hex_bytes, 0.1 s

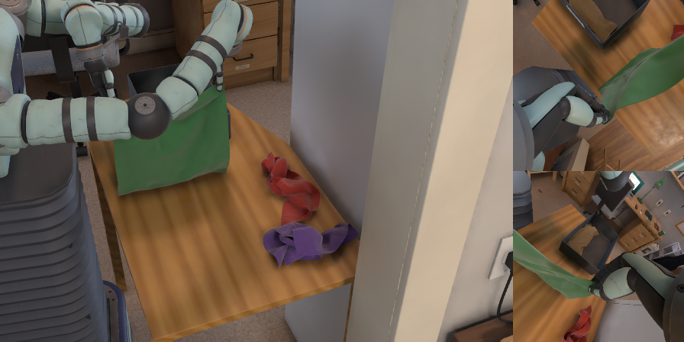R -90 802 1311, 1 98 -22, -28 21 94, 0, tips 13 34 104, 17 45 104, 4 42 105. L -322 803 1228, 40 58 -71, 25 -81 -52, 0, tips 12 -34 105, 18 -39 105, 6 -39 105. Base. Camera 1877, 0 63 78, 100 0 0

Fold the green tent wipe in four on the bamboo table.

7F77818547DC8047FDFF58008008008008008008008008007EB82888E800800800FFF800800800800800800800800800800800800
